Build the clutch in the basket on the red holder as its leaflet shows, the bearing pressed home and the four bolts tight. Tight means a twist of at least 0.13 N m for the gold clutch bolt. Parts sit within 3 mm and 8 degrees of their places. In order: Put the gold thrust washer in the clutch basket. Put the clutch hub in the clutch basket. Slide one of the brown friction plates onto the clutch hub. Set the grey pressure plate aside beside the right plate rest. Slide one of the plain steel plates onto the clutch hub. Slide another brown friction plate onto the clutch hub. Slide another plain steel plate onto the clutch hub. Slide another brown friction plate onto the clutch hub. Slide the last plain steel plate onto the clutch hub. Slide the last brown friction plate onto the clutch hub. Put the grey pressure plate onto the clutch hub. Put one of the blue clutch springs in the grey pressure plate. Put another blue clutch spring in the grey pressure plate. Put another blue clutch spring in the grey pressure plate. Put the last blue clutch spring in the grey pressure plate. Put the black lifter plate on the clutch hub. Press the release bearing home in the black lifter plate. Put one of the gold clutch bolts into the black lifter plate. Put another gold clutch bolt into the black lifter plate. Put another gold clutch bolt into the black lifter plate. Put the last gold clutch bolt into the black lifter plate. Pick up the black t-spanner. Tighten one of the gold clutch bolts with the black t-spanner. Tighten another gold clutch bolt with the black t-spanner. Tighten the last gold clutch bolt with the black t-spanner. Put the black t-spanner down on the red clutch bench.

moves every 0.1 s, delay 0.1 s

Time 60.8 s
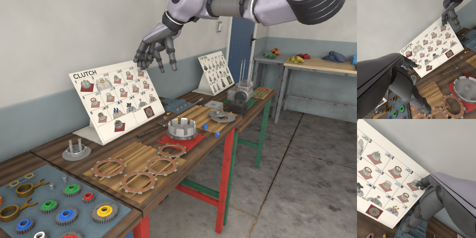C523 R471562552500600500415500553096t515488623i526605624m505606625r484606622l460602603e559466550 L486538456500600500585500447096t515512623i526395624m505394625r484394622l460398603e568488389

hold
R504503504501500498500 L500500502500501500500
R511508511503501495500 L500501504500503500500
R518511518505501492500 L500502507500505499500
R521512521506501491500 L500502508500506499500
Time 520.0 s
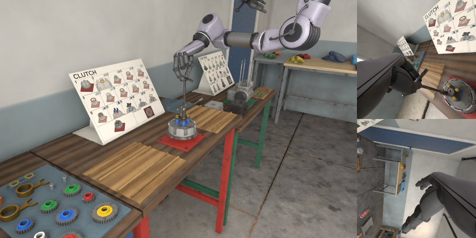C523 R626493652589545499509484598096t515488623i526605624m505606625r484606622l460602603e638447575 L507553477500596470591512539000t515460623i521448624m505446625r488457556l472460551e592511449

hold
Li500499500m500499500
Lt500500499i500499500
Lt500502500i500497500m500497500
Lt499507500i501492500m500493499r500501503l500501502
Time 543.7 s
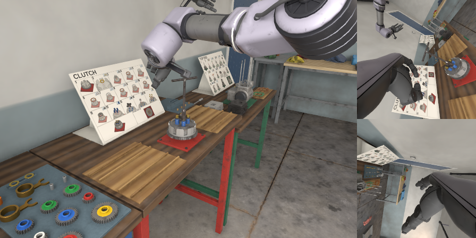C523 R545493601589545512495484599096t515488623i526605624m505606625r484606622l460602603e568447526 L488549443465581546468536412006t516469608i522439610m505457575r489460566l473462560e551498344

L545518525515519523500
L540516528516517522500
L532510529516514518500
L522505527514510514500
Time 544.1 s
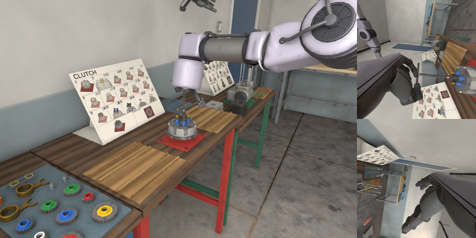C523 R545493601589545512495484599096t515488623i526605624m505606625r484606622l460602603e568447526 L508554455457554573434536434006t516469608i522439610m505457575r489460566l473462560e563504352

L508506524508506508500
L496508521503503502500
L490509519
L491508516
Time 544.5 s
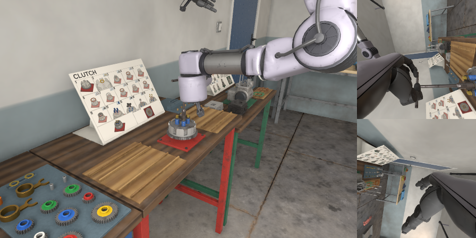C523 R545493601589545512495484599096t515488623i526605624m505606625r484606622l460602603e568447526 L512556466458537583424535446006t516469608i522439610m505457575r489460566l473462560e564509364

L495505510499500500500
hold
hold
hold
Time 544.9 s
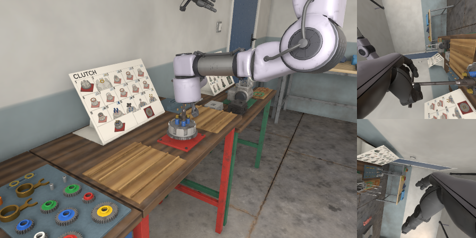C523 R545493601589545512495484599096t515488623i526605624m505606625r484606622l460602603e568447527 L510559471459538583423534446006t516469608i522439610m505457575r489460566l473462560e562511369

L497503505500497500500
L495506510499494500500
L495505511
L496504508500498500500
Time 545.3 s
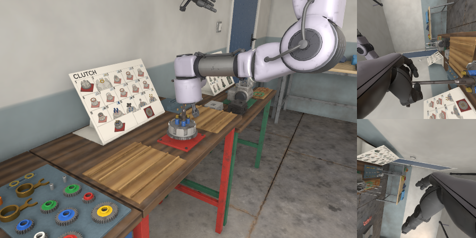C523 R545493601589545512495484599096t515488623i526605624m505606625r484606622l460602603e568447526 L508560473455538581426534443006t516469608i522439610m505457575r489460566l473462560e564511372

L496503506
L497503506
L497502505
L498501504
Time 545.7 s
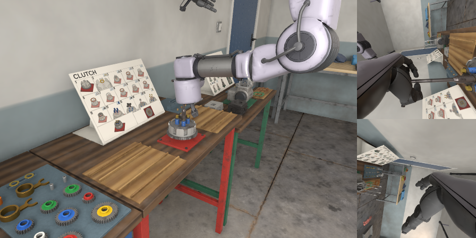C523 R545493601589545512495484599096t515488623i526605624m505606625r484606622l460602603e568447527 L507561476454538580427534441006t516469608i522439610m505457575r489460566l473462560e563512375

hold
L500501500
Lt500498500i500502500
Lt500495500i500505500
Li500505500
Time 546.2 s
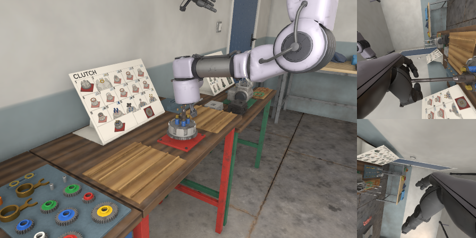C523 R545493601589545512495484599096t515488623i526605624m505606625r484606622l460602603e568447527 L506562477454538580427534441006t516468608i522439610m505457575r489460566l473462560e562512376

Lt500496500i500506499
Li500506499
Lt500502500i500503500
Lt500499498i500502498m500500499r500500499l500500499
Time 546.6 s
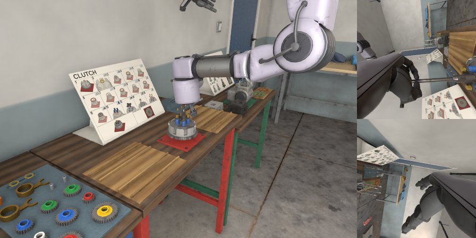C523 R545493601589545512495484599096t515488623i526605624m505606625r484606622l460602603e568447527 L506562477454538580427534441000t516464609i522445610m505457575r489460566l473462560e562512376

Lt501495497i500503497m500500497r500500497l500500497
hold
Lt501494498i500504498m500500497r500500497l500500497
Lm500500497r500500497l500500498
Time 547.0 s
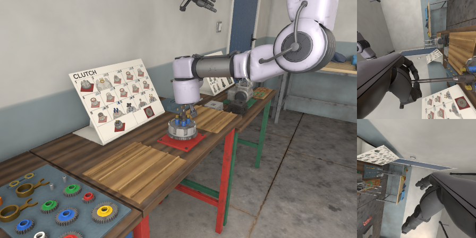C523 R545493601589545512495484599096t515488623i526605624m505606625r484606622l460602603e568447527 L506562477454538580427534441000t515465608i522446609m505457572r489460564l473462557e562512376

Lm500500497l500500498
Lm500500497r500500497l500500498
Lt501494497i499506497m500500497l500499498
L500497500t501490495i499509495m500500497r500499497l500499498
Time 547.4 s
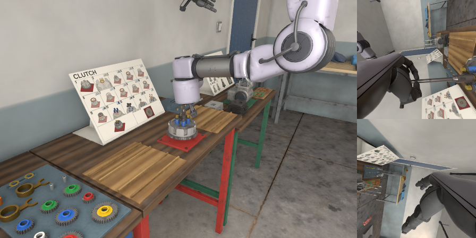C523 R545493601589545512495484599096t515488623i526605624m505606625r484606622l460602603e568447527 L506562477454538580427534441000t515464608i522446610m505456568r489460560l473462555e562512376

L500494500t502489495i499510494m500500497l500499498
L499491500t502488495i499510494m500500497r500499498l500499498
L499488501m500499498r500499498
L500484500t503488494m500499498l500499499
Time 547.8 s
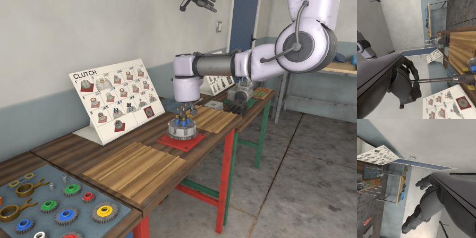C523 R545493601589545512495484599096t515488623i526605624m505606625r484606622l460602603e568447527 L506560477454538580427534441000t515464608i521446610m505456565r488459557l472461552e563512376

L500480500t502489494i499511493m500499499r500499499
L500478500
L500480500
L500487500
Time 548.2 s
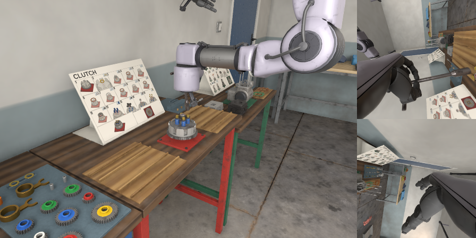C523 R545493601589545512495484599096t515488623i526605624m505606625r484606622l460602603e568447527 L506552477454538580427534441000t515463608i521446610m505455563r488458556l472460551e565511373

hold
hold
hold
B502500497
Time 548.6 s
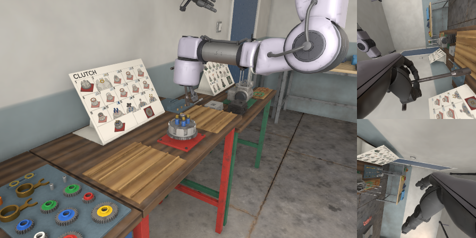C523 R545493601589545512495484599096t515488623i526605624m505606625r484606622l460602603e568447527 L506549477454538580427534441000t515463608i521446610m505455563r488457556l472460551e566511373

B510501488
B521502474
B533503460
B543504448
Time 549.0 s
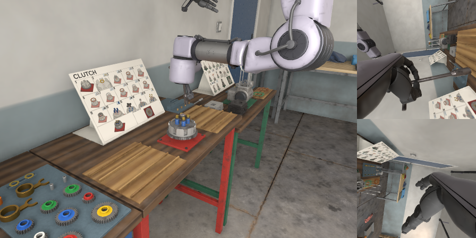C523 R549493608589545507500484599096t515488623i526605624m505606625r484606622l460602603e568447530 L504549485458538582424534445000t515463608i521446610m505455563r488457556l472460551e560511377

B551505439
B556505433
B560505428
B562504425
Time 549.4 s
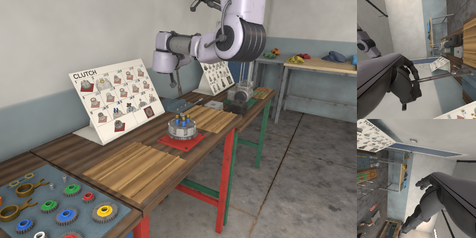C523 R566493629589545491519484597096t515488623i526605624m505606625r484606622l460602603e570447548 L499549517474538589415534460000t515463608i521446610m505455563r488457556l472460551e535511398

B561504425
B558504428
B554505434
B547505443
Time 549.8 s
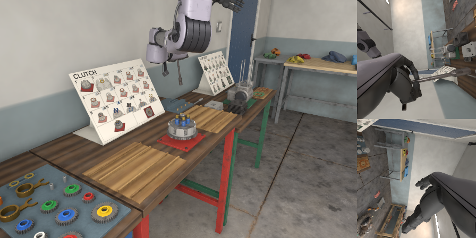C523 R591493650585545471540484590096t515488623i526605624m505606625r484606622l460602603e578447570 L501549556494538592408534480000t515463608i521446610m505455563r488457556l472460551e510511432

B540504452
B530503464
B518502477
hold
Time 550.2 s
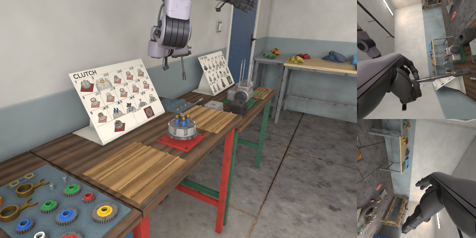C523 R608493660580545460551483584096t515488623i526605624m505606625r484606622l460602603e585447584 L506549578506538592406534493000t515463608i521446610m505455563r488457556l472460551e498511457

hold
hold
hold
hold
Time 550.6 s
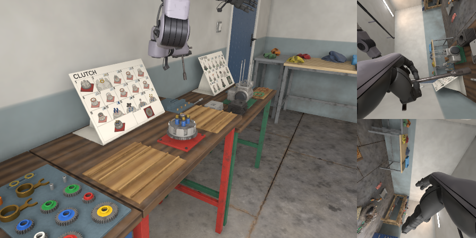C523 R609493659580545460552484584096t515488623i526605624m505606625r484606622l460602603e586447584 L507549578507538592406534493000t515463608i521446610m505455563r488457556l472460551e497511459

hold
L498508494495505502500
L496517486490510504500
L492524476485513507500
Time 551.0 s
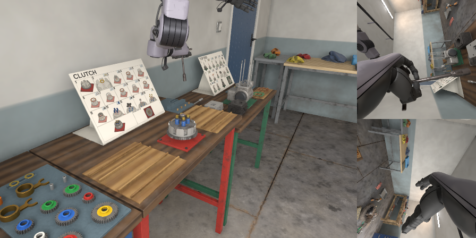C523 R609493659580545460552484584096t515488623i526605624m505606625r484606622l460602603e586447584 L507551577511543590405532496000t515463608i521446610m505455563r488457556l472460551e496511459

L490529467482515510500
L487530460481515511500
L486528456481515512500
L486524455482514512500
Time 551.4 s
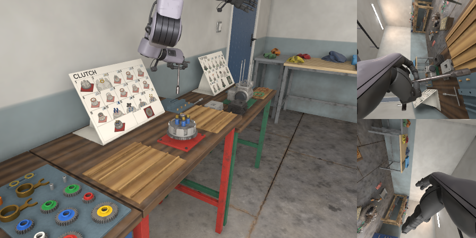C523 R609493659580545460552484584096t515488623i526605624m505606625r484606622l460602603e586447584 L502564561521566573402519510000t515463608i521446610m505455563r488457556l472460551e490510458

L486523454483513513500
L485523452483512513500
L485522452484510512500
L485523454484509511500
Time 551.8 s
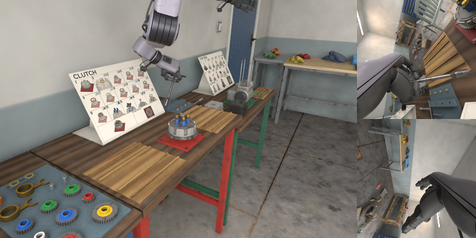C523 R609493659580545460552484584096t515488623i526605624m505606625r484606622l460602603e586447584 L496575540518585550404506526000t515463608i521446610m505455563r488457556l472460551e488509454

L485525455483508510500
L484527458483505509500
L483529458482503508500
L484530460482502507500
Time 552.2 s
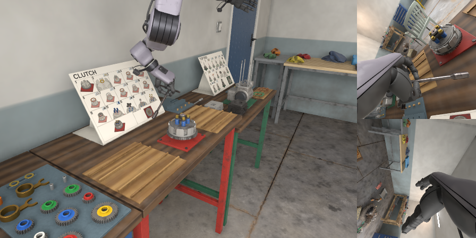C523 R609493659580545460552484584096t515488623i526605624m505606625r484606622l460602603e586447584 L488587520509596527406500534000t515463608i521446610m505455563r488457556l472460551e489508451

L484530463482501507500
L487524471485500505500
L491517479488499504500
L495509488493499502500
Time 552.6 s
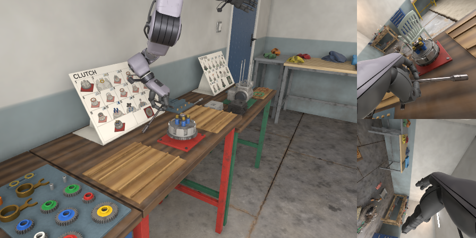C523 R609493659580545460552484584096t515488623i526605624m505606625r484606622l460602603e586447584 L482599505502600504406500535000t515463608i521446610m505455563r488457556l472460551e490509454

hold
hold
Lt504489494
L500500500500501501500
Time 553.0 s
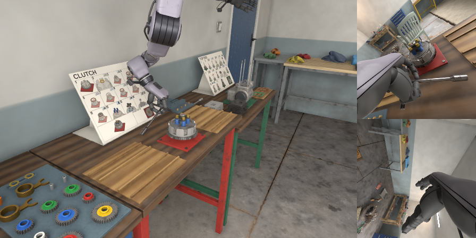C523 R609493659580545460552484584096t515488623i526605624m505606625r484606622l460602603e586447584 L481600503501600500406501535000t515463608i521446610m505455563r488457556l472460551e490510456

L497504498500505501500
L496508496499508501500
L498511499498506503500
L502513502496503504500
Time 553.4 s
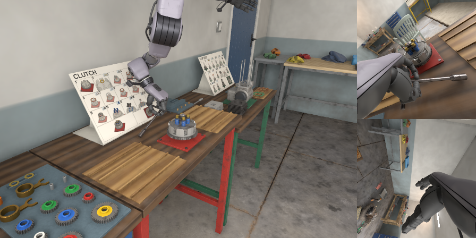C523 R609493659580545460552484584096t515488623i526605624m505606625r484606622l460602603e586447584 L480603502499600499409500542000t515463608i521446610m505455563r488457556l472460551e491510458

L504515504495501504500
L504514505495501504500
L503514504496500505500
L503513504496500505500
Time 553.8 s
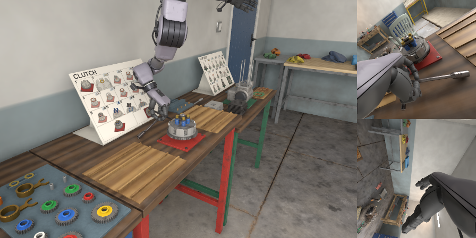C523 R609493659580545460552484584096t515488623i526605624m505606625r484606622l460602603e586447584 L481609503493599492410497544000t515463608i521446610m505455563r488457556l472460551e495512466

L502511502496500504500
L502510503497500503500
L501510502497500503500
L502510501496500503500
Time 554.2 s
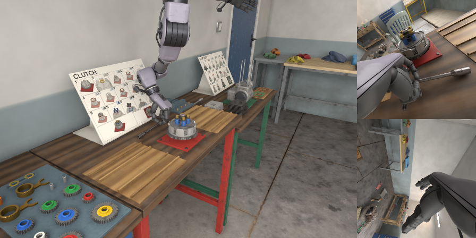C523 R609493659580545460552484584096t515488623i526605624m505606625r484606622l460602603e586447584 L482614504488598487410495544000t515463608i521446610m505455563r488457556l472460551e497513473

L501509501496500503500
L501509502497500503500
hold
L501501501
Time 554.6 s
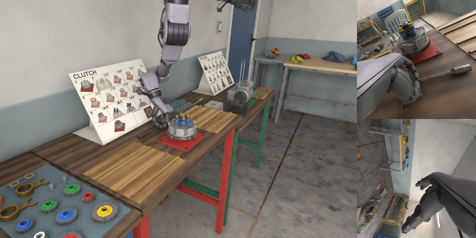C523 R609493659580545460552484584096t515488623i526605624m505606625r484606622l460602603e586447584 L482618505484597482410493544000t516463608i521446610m505455563r488457556l472460551e498513481

L500500499
hold
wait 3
L499499499
hold
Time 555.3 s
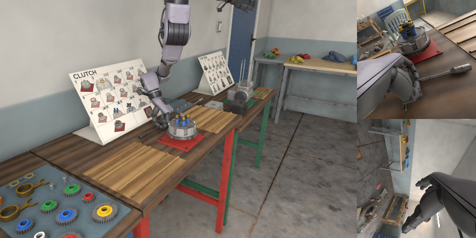C523 R609493659580545460552484584096t515488623i526605624m505606625r484606622l460602603e586447584 L482618505484597482410493544000t516463608i521446610m505455563r488457556l472460551e499513481

hold
hold
hold
L500502500
L500503500500499500500
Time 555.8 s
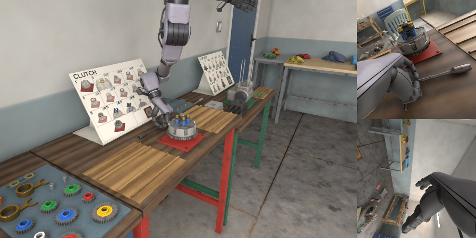C523 R609493659580545460552484584096t515488623i526605624m505606625r484606622l460602603e586447584 L482618504484597482410493544000t516463608i521446610m505455563r488457556l472460551e498513481

L500504501
L500504501
hold
L500499500
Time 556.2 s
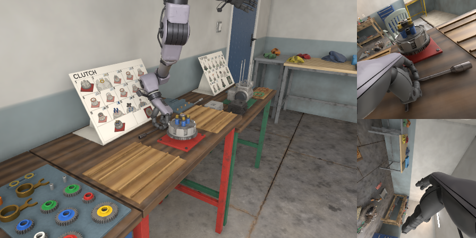C523 R609493659580545460552484584096t515488623i526605624m505606625r484606622l460602603e586447584 L482620504484597482410493543000t516463608i521446610m505455563r488457556l472460551e498513483

hold
L500500499
hold
hold
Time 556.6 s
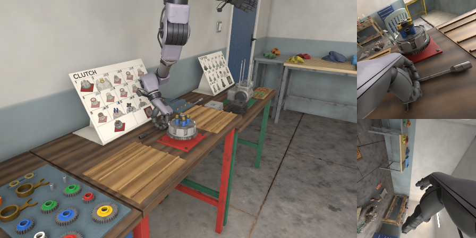C523 R609493659580545460552484584096t515488623i526605624m505606625r484606622l460602603e586447584 L482620504484597482410493543000t516463608i521446610m505455563r488457556l472460551e498513483

hold
Lt502492496i499508495
Lt501498499i500502499
L501500500t500501500i500499500
hold
Lt500501500i500499500
Lt500501500i500498500
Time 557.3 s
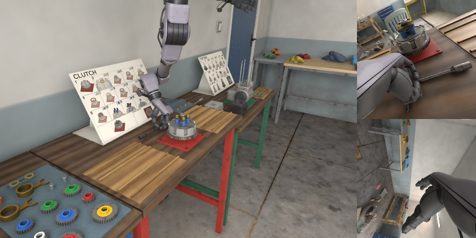C523 R609493659580545460552484584096t515488623i526605624m505606625r484606622l460602603e586447584 L482620504484597482410493543000t516465608i522445610m505455563r488457556l472460551e498513482

Lt500504500i500496500
Lt500508500i501492500m500501504r500501503l500501503
Li501494500m500500506r500501505l500501504
Lt500502500m500500506r500501505l500501504
Lt500498500m500500506r500501506l500501504
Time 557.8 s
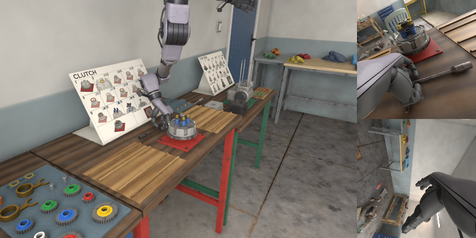C523 R609493659580545460552484584096t515488623i526605624m505606625r484606622l460602603e586447584 L482620504484597482410493543010t516471608i522438610m505456566r488458559l473461554e498513482

Lm500501505r500501505l500501504
Lm500501504r500501504l500501503
Ll500501502
hold
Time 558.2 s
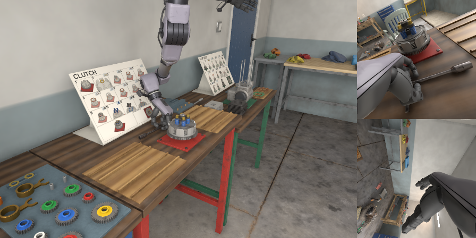C523 R609493659580545460552484584096t515488623i526605624m505606625r484606622l460602603e586447584 L482620504484597482410493543008t516470608i522437610m505457573r489460565l473462559e498513482

hold
hold
hold
L500500501
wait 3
L500492500
L500483500t499502500i500498500
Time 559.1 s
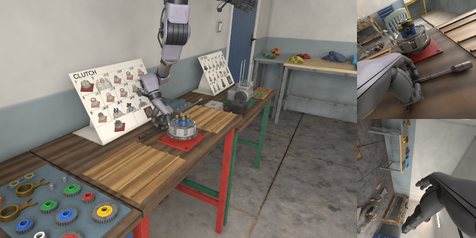C523 R609493659580545460552484584096t515488623i526605624m505606625r484606622l460602603e586447584 L482620504484597482410493543008t516469608i522437610m505457574r489460566l473463559e498513483

L500477499t499506500i500495500
L500475500t500509500i501492500
L500470500t500510501i501490500
L500465500t500510501i501490500
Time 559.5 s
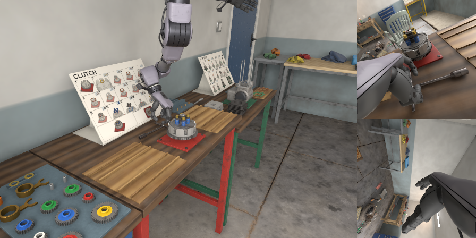C523 R609493659580545460552484584096t515488623i526605624m505606625r484606622l460602603e586447584 L482611505484597482410493543016t515475608i523433610m505457574r489460566l473463559e500513474

L500462499t500507500
L500462500
L500468499
L500477500
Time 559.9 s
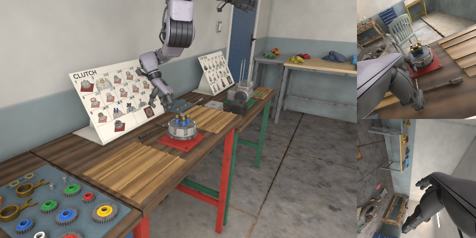C523 R609493659580545460552484584096t515488623i526605624m505606625r484606622l460602603e586447584 L482595505484597483410493543030t515485609i524423610m505457574r489460566l473463559e501512464

L500488500
hold
hold
hold
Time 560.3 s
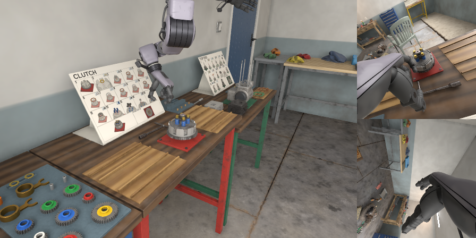C523 R609493659580545460552484584096t515488623i526605624m505606625r484606622l460602603e586447584 L482588505484597482410493543031t515485609i524423610m505457574r489460566l473463559e501512461

hold
hold
hold
hold
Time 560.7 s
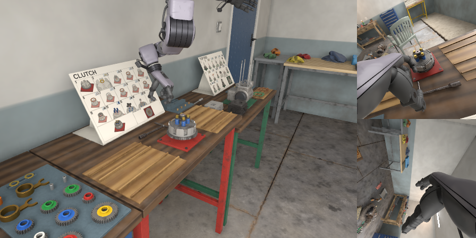C523 R609493659580545460552484584096t515488623i526605624m505606625r484606622l460602603e586447584 L482588505484597482410493543031t515485609i524423610m505457574r489460566l473463559e501512461

hold
hold
hold
hold
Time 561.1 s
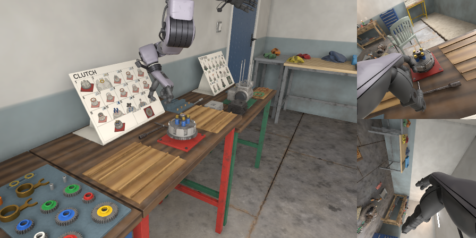C523 R609493659580545460552484584096t515488623i526605624m505606625r484606622l460602603e586447584 L482588505484597482410493543031t515485609i524423610m505457574r489460566l473463559e501512461

done
